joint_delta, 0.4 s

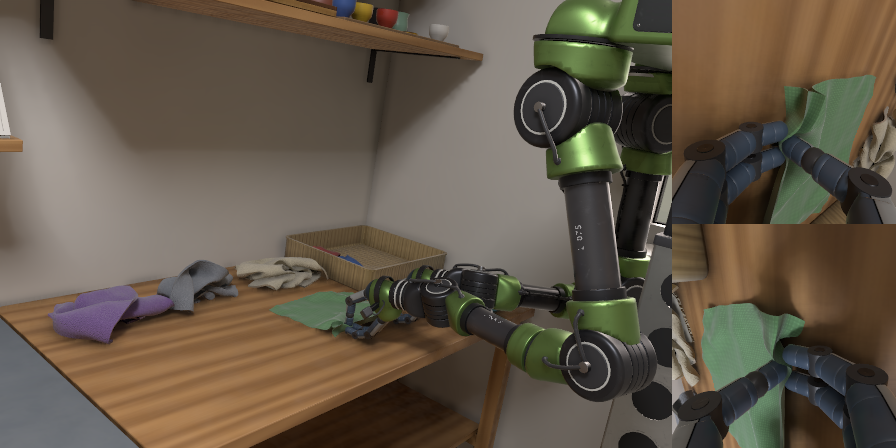R joints -55 -11 106 -75 -55 -105, 457 35 22, 65 0 -76, -76 -5 -65, 0, tips 0 -6 143, 12 8 145, -12 7 144. L joints -15 -31 120 -66 -21 -108, 457 183 21, 65 0 -76, 75 12 65, 0, tips 0 7 143, 12 -6 145, -12 -6 145. Torso joints 588. Base. Camera -283 1156 533, 63 -74 -23, -74 -66 13

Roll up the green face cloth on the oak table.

R512505518565495446500t500495501i500503502m500504502 L506508518637473364500t500504501i500496501m500496501 B500500500
